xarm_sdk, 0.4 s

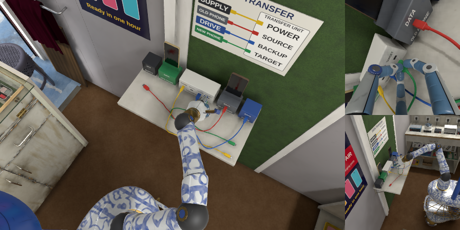R 661 -37 42, 75 -4 -66, -66 2 -75, 7, tips 0 -7 141, 14 2 144, -14 2 144. Base. Camera 127 -157 1089, 37 19 -91, 48 -88 1
arm.set_servo_cartesian([661.3, -37.0, 42.1, -131.5, -0.7, -92.6])
arm.set_gripper_position(44)
arm.move_thumb(0.0, -6.9, 141.2)
arm.move_index(14.2, 2.3, 144.1)
arm.move_middle(-13.5, 1.9, 144.4)
base.move(0.0, 0.0, 0.0)

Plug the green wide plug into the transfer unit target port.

arm.set_servo_cartesian([673.6, -36.9, 42.9, -132.3, -0.7, -92.2])
arm.set_gripper_position(0)
arm.move_thumb(0.0, -6.8, 142.2)
arm.move_index(1.3, 0.7, 138.3)
arm.move_middle(0.4, 0.6, 138.2)
base.move(0.1, 0.1, 0.0)
